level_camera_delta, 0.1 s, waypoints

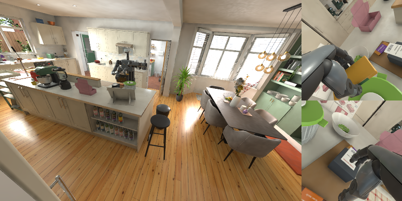R -645 699 2157, 0 100 -1, -17 -1 -98, 80, tips 17 -1 124, 28 94 125, 6 95 125, -17 95 121. L -446 531 1988, 0 100 0, 65 1 76, 49, tips 17 -14 123, 26 -79 125, 6 -79 124, -15 -78 121. Base. Camera 1790, 4 48 88, 100 -9 0

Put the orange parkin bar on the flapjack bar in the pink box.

R543598553500500500499t500500500i500501500m500500500r500500500 L503497498500500500485t501485498i499509499m500505499r500502500
